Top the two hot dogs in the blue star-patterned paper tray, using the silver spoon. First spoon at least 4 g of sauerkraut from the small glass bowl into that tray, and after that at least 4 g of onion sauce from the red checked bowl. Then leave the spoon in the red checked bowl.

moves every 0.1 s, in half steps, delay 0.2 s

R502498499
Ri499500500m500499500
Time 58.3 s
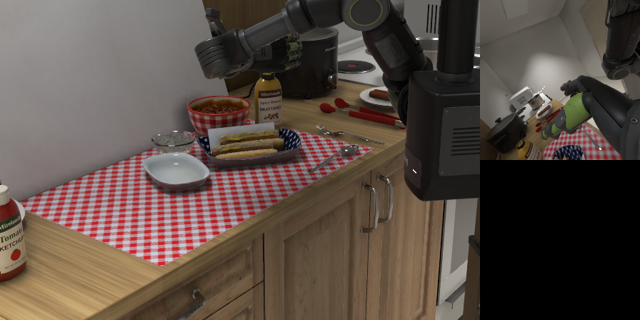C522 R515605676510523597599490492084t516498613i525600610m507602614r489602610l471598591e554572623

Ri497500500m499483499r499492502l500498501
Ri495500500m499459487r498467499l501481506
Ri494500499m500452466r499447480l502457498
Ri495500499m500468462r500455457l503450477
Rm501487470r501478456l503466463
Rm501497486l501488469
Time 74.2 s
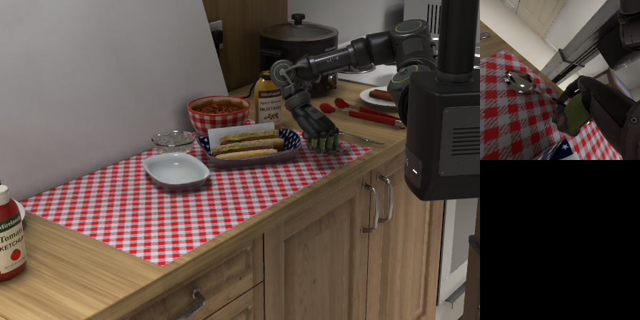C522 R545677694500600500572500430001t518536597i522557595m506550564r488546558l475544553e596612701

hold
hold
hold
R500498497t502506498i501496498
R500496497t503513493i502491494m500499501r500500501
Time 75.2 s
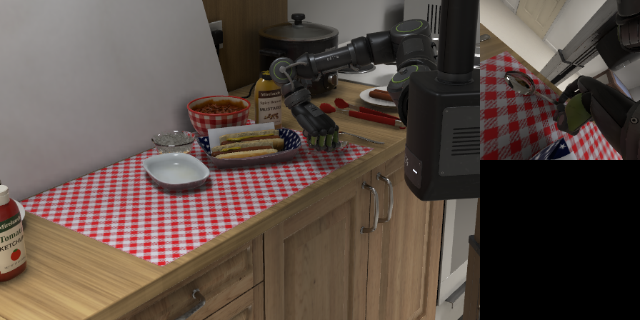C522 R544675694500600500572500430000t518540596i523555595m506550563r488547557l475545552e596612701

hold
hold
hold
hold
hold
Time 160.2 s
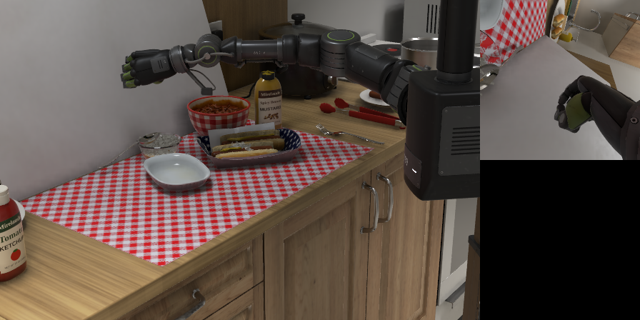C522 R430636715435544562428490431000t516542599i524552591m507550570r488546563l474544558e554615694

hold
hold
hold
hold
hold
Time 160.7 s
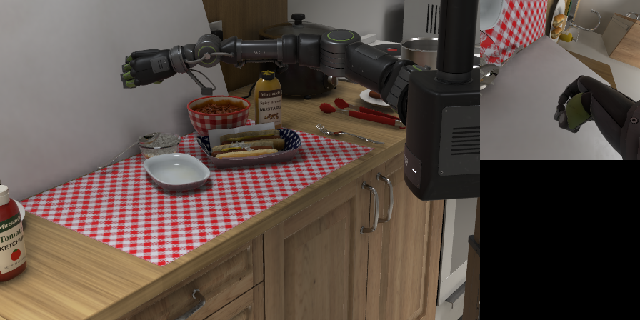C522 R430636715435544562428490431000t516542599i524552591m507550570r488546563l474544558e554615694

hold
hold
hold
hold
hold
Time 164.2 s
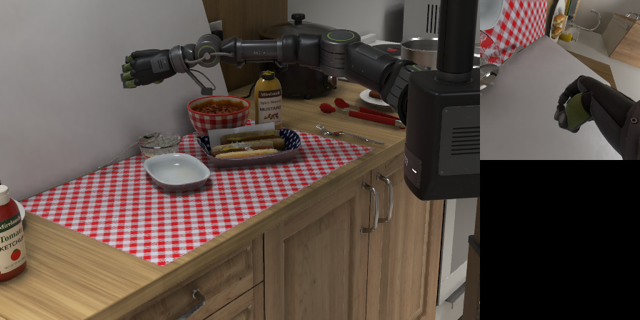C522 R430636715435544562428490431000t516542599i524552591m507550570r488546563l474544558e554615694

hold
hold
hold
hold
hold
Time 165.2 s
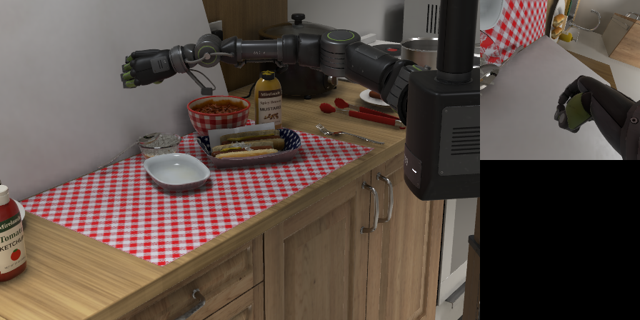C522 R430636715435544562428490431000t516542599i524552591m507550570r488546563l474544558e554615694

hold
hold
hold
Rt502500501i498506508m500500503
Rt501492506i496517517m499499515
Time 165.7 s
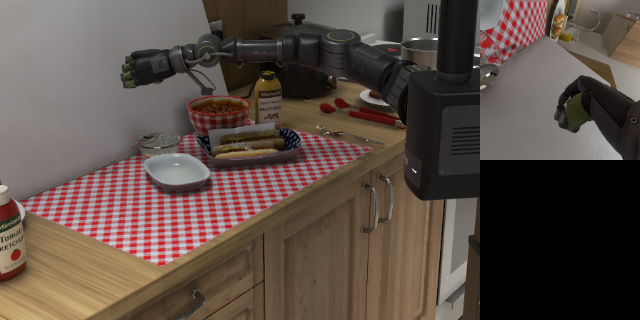C522 R430636715435544562428490431000t516542599i524552591m507550570r488546563l474544558e554615694

Rt498476513i499532521m498519538
Rt500464513i501539512m499538541r500500501
Rt500464508i505530503m500547528
Ri505517497m502533509
Ri503508498m502518500
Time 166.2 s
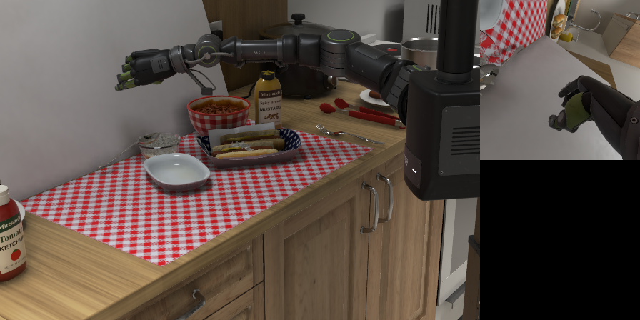C522 R430636715435544562428490432050t515515614i522588612m505573612r488546563l474544558e554615694

Rm501510499
hold
hold
hold
hold
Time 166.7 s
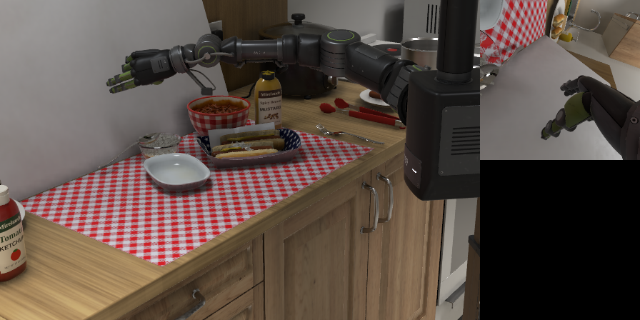C522 R430636715435544562428490431084t516498614i526601610m507601615r488546564l474544558e554615694

hold
hold
hold
hold
hold
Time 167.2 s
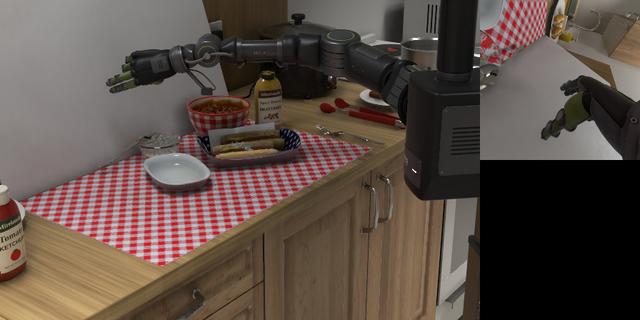C522 R430636715435544562428490431084t516498614i526601610m507602615r488546564l474544558e554615694

hold
hold
hold
hold
hold
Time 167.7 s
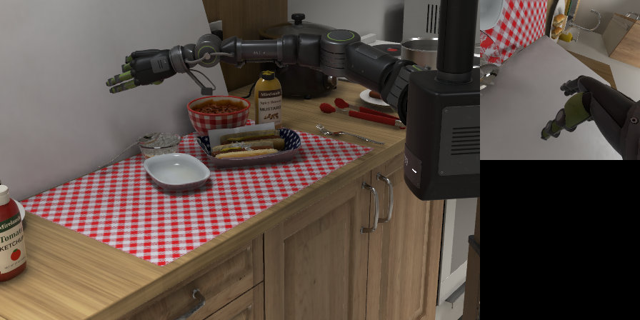C522 R430636715435544562428490431084t516498614i526601610m507602615r488546564l474544558e554615694

hold
hold
hold
hold
hold
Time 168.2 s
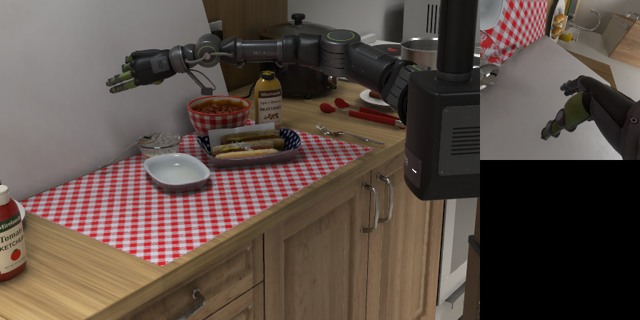C522 R430636715435544562428490431084t516498614i526601610m507602615r488546564l474544558e554615694

hold
hold
hold
hold
hold
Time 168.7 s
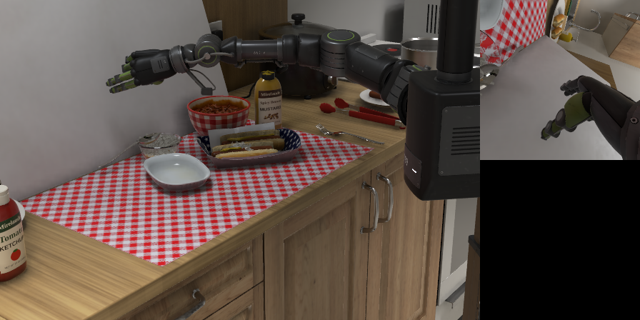C522 R430636715435544562428490431084t516498614i526601610m507602615r488546564l474544558e554615694

hold
hold
hold
hold
hold
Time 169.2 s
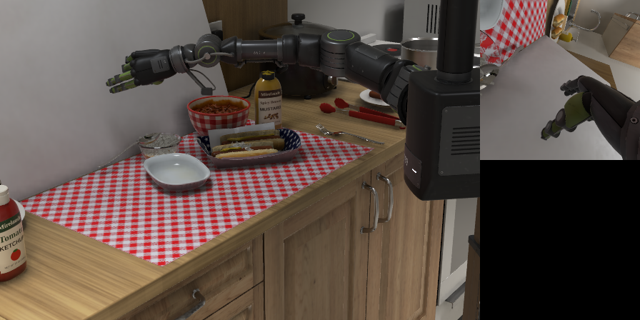C522 R430636715435544562428490431084t516498614i526601610m507602615r488546564l474544558e554615694

hold
hold
hold
hold
hold
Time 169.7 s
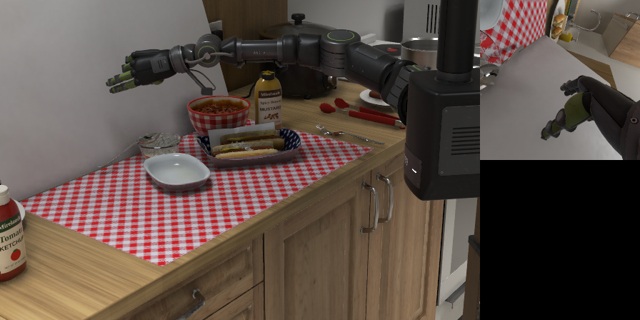C522 R430636715435544562428490431084t516498614i526601610m507602615r488546564l474544558e554615694

hold
hold
hold
hold
hold
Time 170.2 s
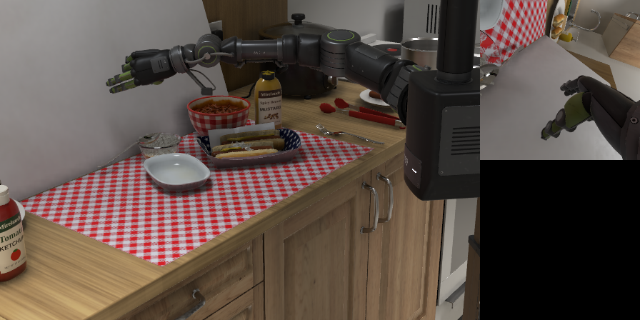C522 R430636715435544562428490431084t516498614i526601610m507602615r488546564l474544558e554615694

hold
hold
hold
hold
hold
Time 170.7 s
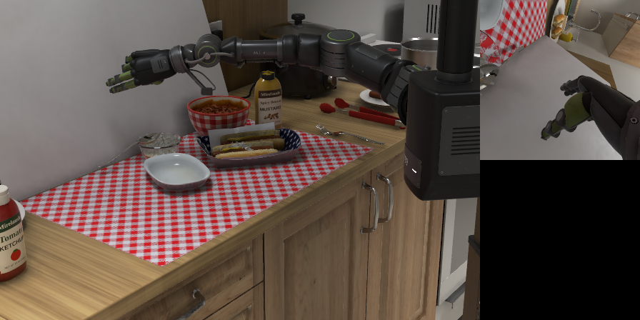C522 R430636715435544562428490431084t516498614i526601610m507602615r488546564l474544558e554615694

hold
hold
hold
hold
hold
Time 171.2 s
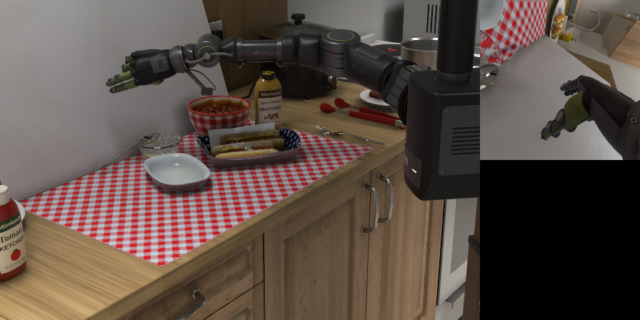C522 R430636715435544562428490431084t516498614i526601610m507602615r488546564l474544558e554615694

hold
hold
hold
hold
hold
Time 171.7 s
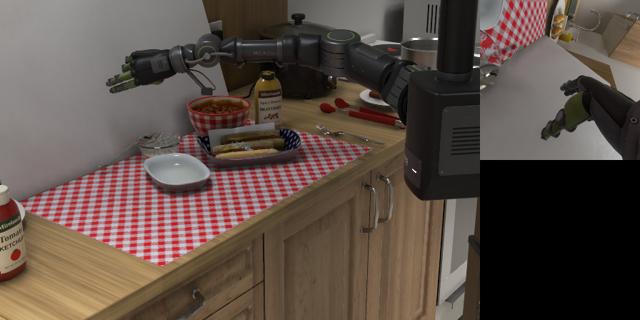C522 R430636715435544562428490431084t516498614i526601610m507602615r488546564l474544558e554615694

hold
hold
hold
hold
hold
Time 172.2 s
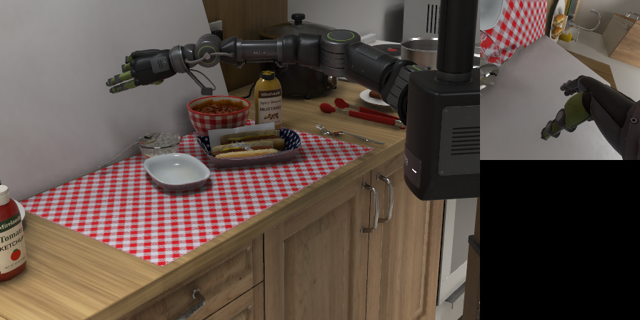C522 R430636715435544562428490431084t516498614i526601610m507602615r488546564l474544558e554615694

hold
hold
hold
hold
hold
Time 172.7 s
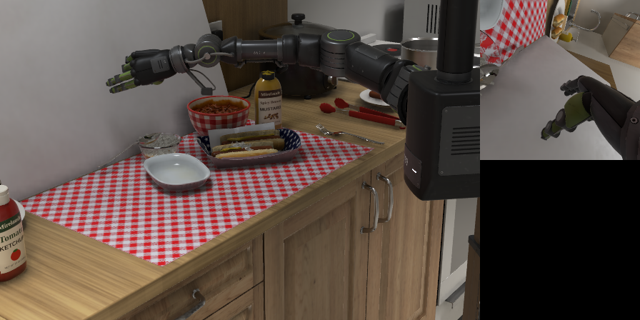C522 R430636715435544562428490431084t516498614i526601610m507602615r488546564l474544558e554615694

hold
hold
hold
hold
hold
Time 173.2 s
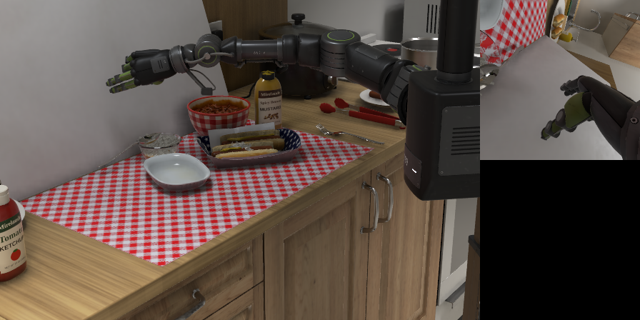C522 R430636715435544562428490431084t516498614i526601610m507602615r488546564l474544558e554615694

hold
hold
hold
hold
hold
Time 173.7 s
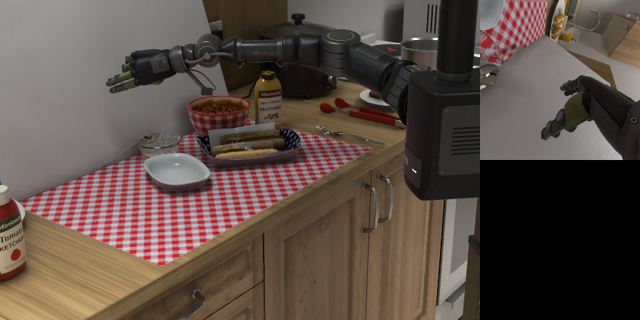C522 R430636715435544562428490431084t516498614i526601610m507602615r488546564l474544558e554615694

hold
hold
hold
hold
hold
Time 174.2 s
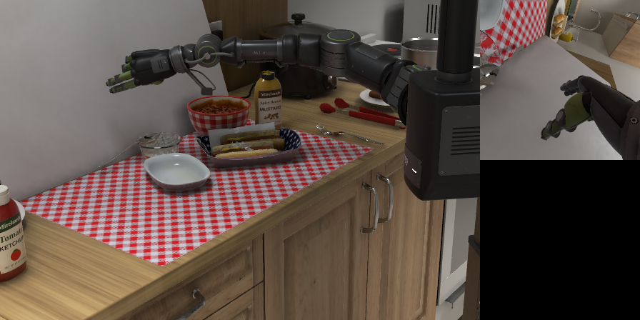C522 R430636715435544562428490431084t516498614i526601610m507602615r488546564l474544558e554615694

R505498481511494491500
R509500465522488486500
R510500457528486481500
R509502460528488481500
R508502461528486481500
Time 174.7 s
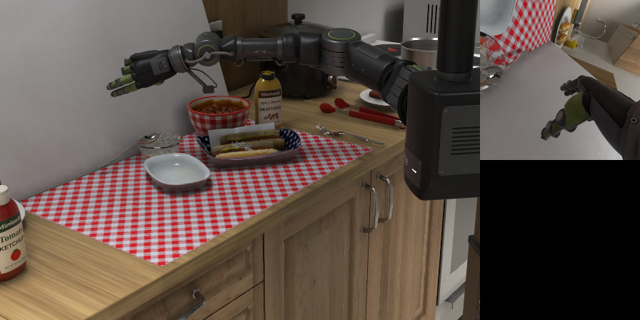C522 R431636711435542563431502427084t516498614i526601610m507602615r488546564l474544558e554614694

R506504462530486480500
R506506465530486480500
R506508468530486480500
R505508471528486481500
R505508474528486481500
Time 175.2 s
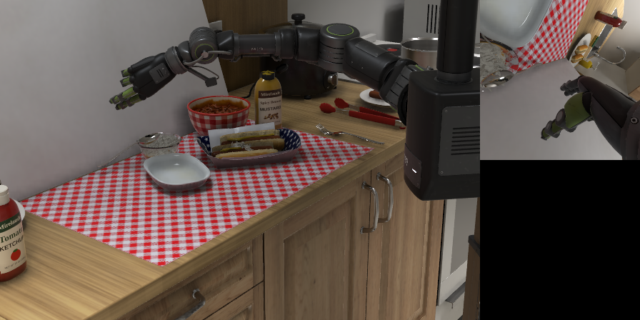C522 R432637702434537565443533424084t516498614i526601610m507602615r488546564l474544558e552611692

R504508476528486481500
R505508481529488482500
R505510486529488482500
R504510489528486481500
R501512492528486481500
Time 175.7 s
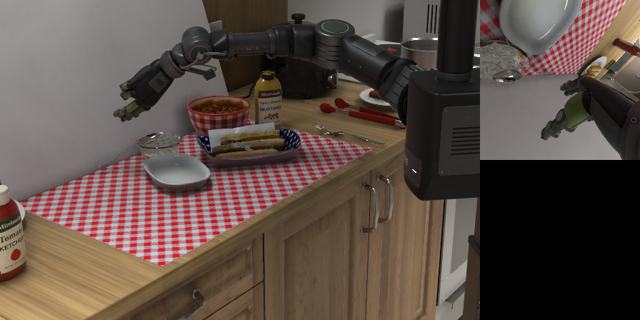C522 R433640697432531566460560431084t516498614i526601610m507602615r488546564l474544558e549609689

R501512494530486480500
R499516496530486480500
R498516497528488481500
R495520496528488481500
R492520496528486481500
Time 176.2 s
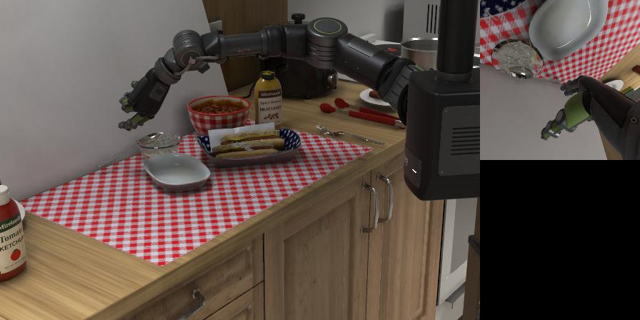C522 R433644696428527564481581445084t516498614i526601610m507602615r488546564l474544558e545607685

R492524496529486482500
R490528497529486482500
R490536497528486481500
R490538497525488483500
R494536499519492488500
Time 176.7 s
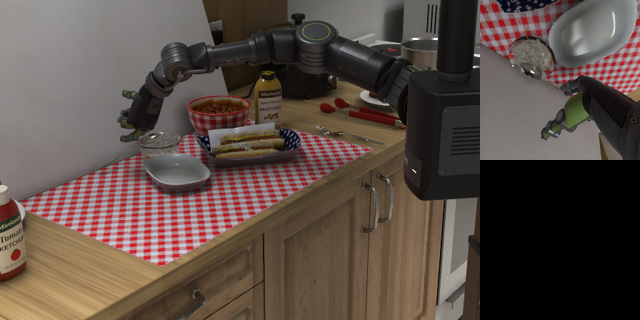C522 R430650696425523562501594466084t516498614i526601610m507602615r488546564l474544558e538607679

R497532502514494492500
R498528504
R498526504504498499500
R498516501
R502506499502500499500
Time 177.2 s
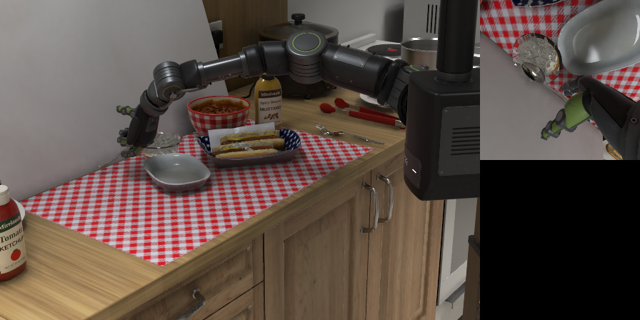C522 R428660696423522560511597479084t516498614i526601610m507602615r488546564l474544558e533611673

hold
hold
hold
hold
hold
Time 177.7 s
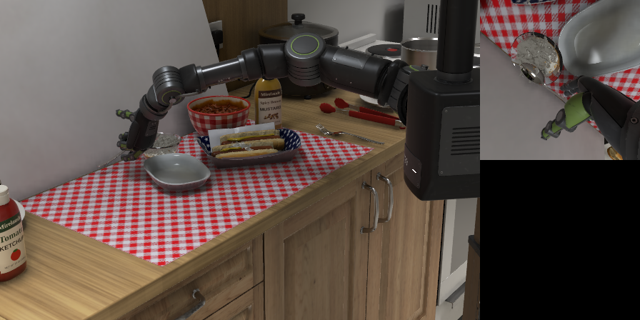C522 R428661696423522560512597480084t516498614i526601610m507602615r488546564l474544558e533613673

R503496500
hold
hold
hold
hold
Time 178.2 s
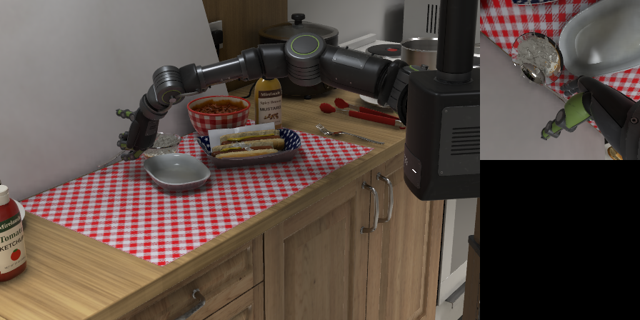C522 R428661697423522560512597480084t516498614i526601610m507602615r488546564l474544558e533612673

hold
hold
hold
hold
hold
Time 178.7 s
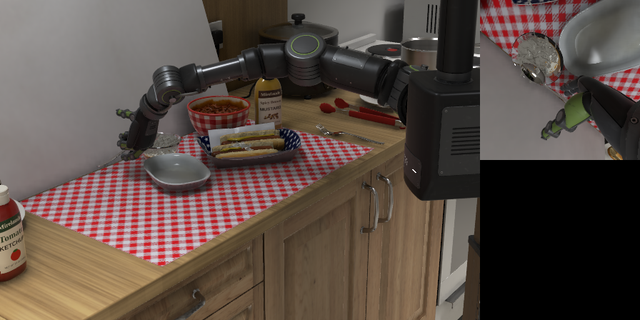C522 R428661697423522560512597480084t516498614i526601610m507602615r488546564l474544558e533612673

hold
hold
hold
hold
hold
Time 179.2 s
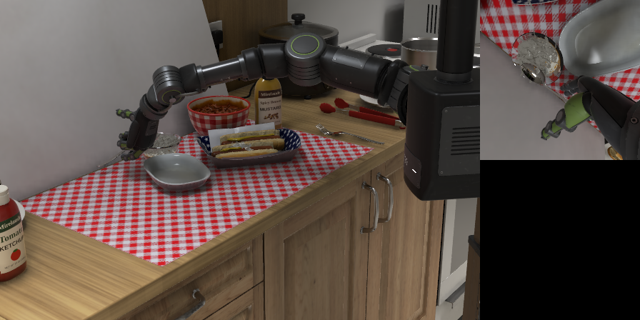C522 R428661697423522560512597480084t516498614i526601610m507602615r488546564l474544558e533612673

hold
hold
hold
hold
hold
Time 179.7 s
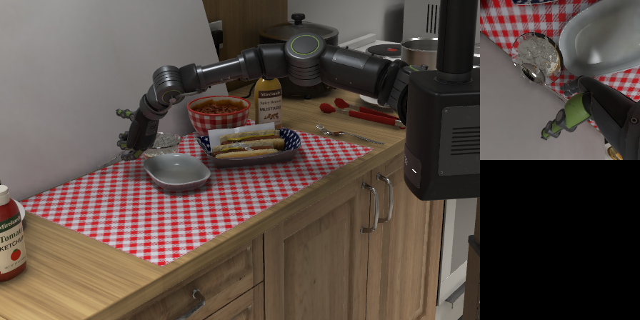C522 R428661697423522560512597480084t516498614i526601610m507602615r488546564l474544558e533612673

hold
hold
hold
hold
hold
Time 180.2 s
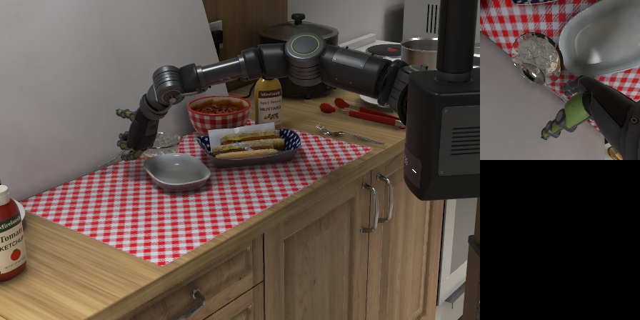C522 R428661697423522560512597480084t516498614i526601610m507602615r488546564l474544558e533612673

hold
hold
hold
hold
hold
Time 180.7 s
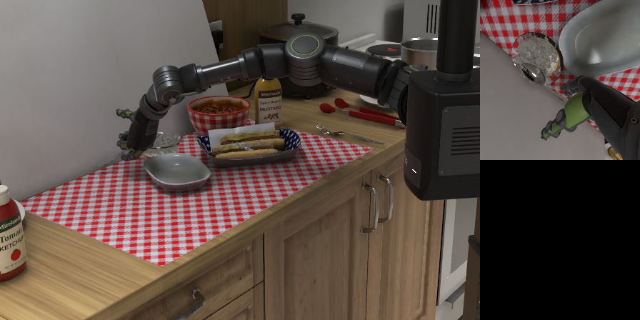C522 R428661697423522560512597480084t516498614i526601610m507602615r488546564l474544558e533612673

hold
hold
hold
hold
hold
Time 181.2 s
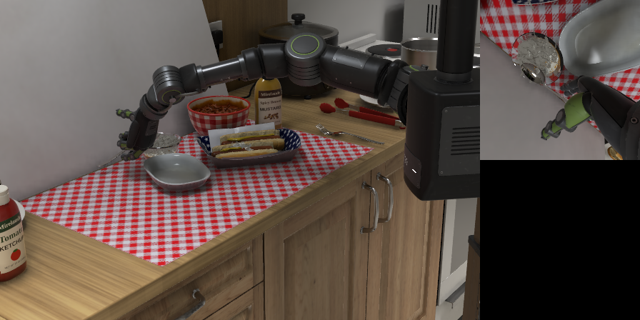C522 R428661697423522560512597480084t516498614i526601610m507602615r488546564l474544558e533612673

hold
hold
hold
hold
hold
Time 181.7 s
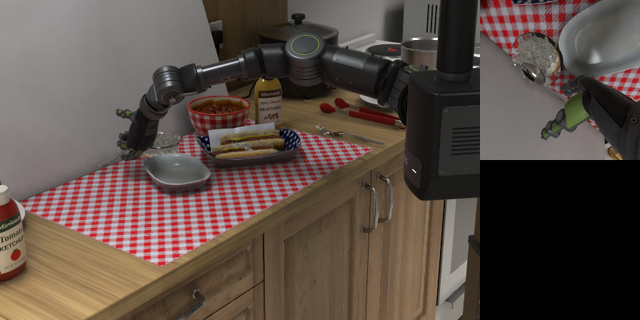C522 R428661697423522560512597480084t516498614i526601610m507602615r488546564l474544558e533612673

hold
hold
hold
hold
hold
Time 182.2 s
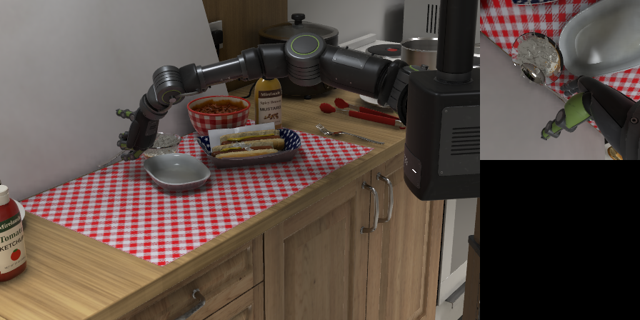C522 R428661697423522560512597480084t516498614i526601610m507602615r488546564l474544558e533612673

hold
hold
hold
hold
R500500500500498500500
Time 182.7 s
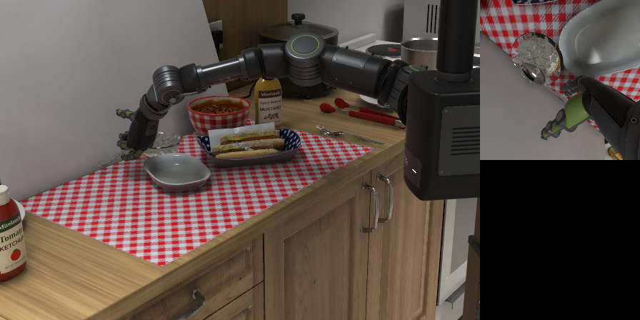C522 R428661697423522560512597480084t516498614i526601610m507602615r488546564l474544558e533612673

R500502503
R496506505
R496510505
R492512506
R491508507
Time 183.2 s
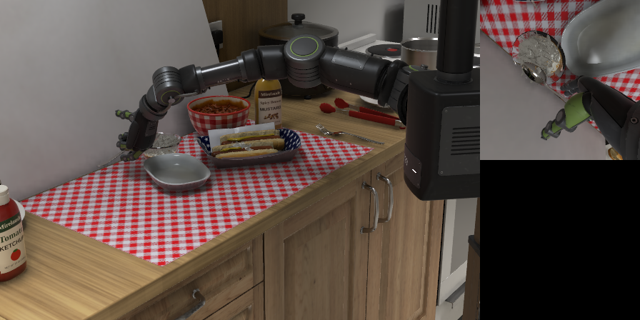C522 R427662698423522560512597480084t516498614i526601610m507602615r488546564l474544558e532613672

R492502509
R495498506
hold
R502496499500502500500
hold
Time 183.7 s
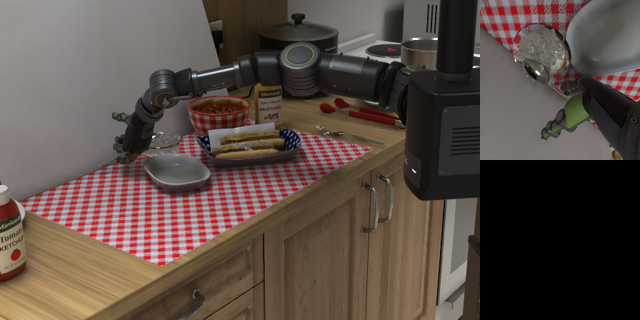C522 R425664700423522560512597480084t516498614i526601610m507602615r488546564l474544558e530617669

Rt500505500i500495502m500495500
Rt500511500i500490503m500489500
R503498498t500511500i500490503m500489500
Rt500508499i500490502m500489499
Rt500508500i500489502m500489500
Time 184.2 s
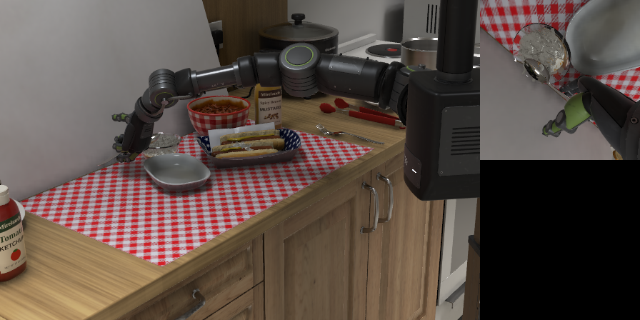C522 R425664700423522560512597480073t516505614i526594612m507595615r488546564l474544558e529617668

Rt500509499i500490501m500488500
Rt500510500i500491501m500488500
Rt500509500i500490501m500488500
Rt500510500i500491500m500489500
Rt500510500i500491500m500495500
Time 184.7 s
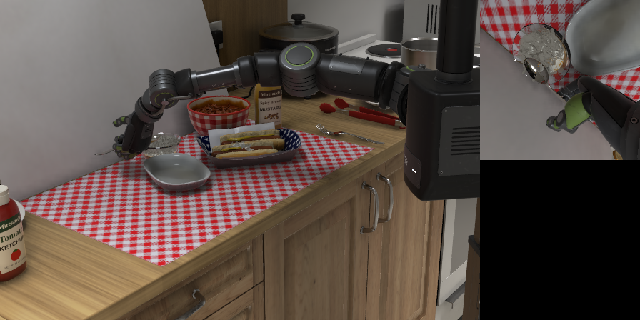C522 R425664700423522560512597480044t516518613i526579614m507578614r488546564l474544558e529617669

Rt500507500i500498500m500496500
Ri500498500
Rt500501499i500501500
Rt501506498i500497500m500496499r500500499
Rt501512497i499494499m500494498r500500497l500500498
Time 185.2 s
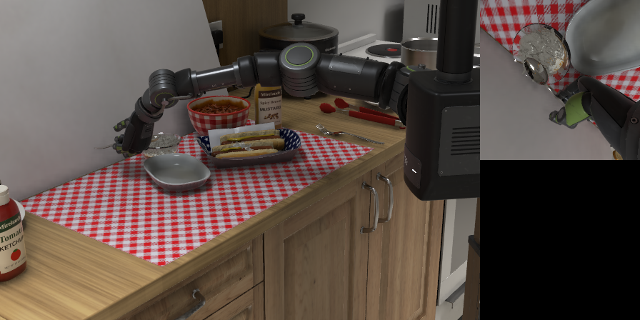C522 R425664700423522560512597480026t516528614i526571614m507570615r488546564l474544558e529617669

R505498496t501514496i499493499m500493498l501500498
Rl501500498
Rt499493502i501504500m500505501r500500502l500500502
R503496498i501505501r500500502l500500501
Rl500500501
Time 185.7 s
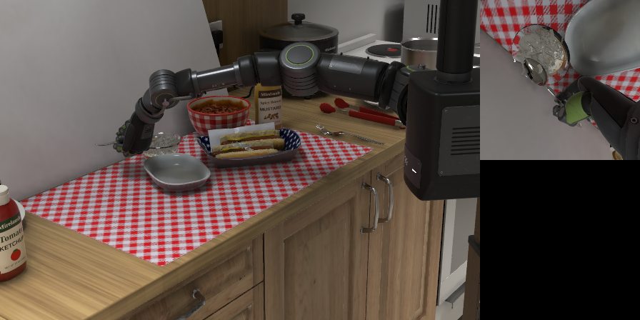C522 R425664700423522560512597480005t517542610i525564613m507563613r488546561l475544556e530617669

R505496496r500500501l500500501
hold
R505496496
hold
R505498496
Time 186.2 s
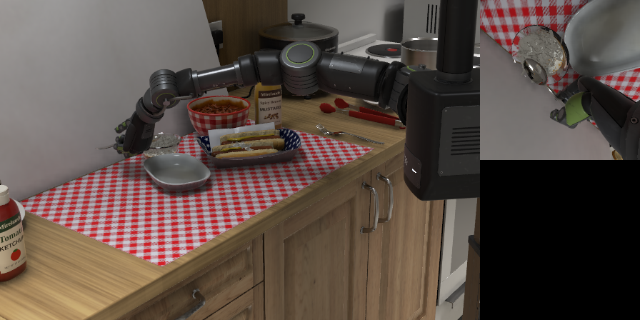C522 R425664699423522560512597480022t516531613i526569614m507570614r488546563l475544558e530616669

hold
hold
R505498496
hold
hold
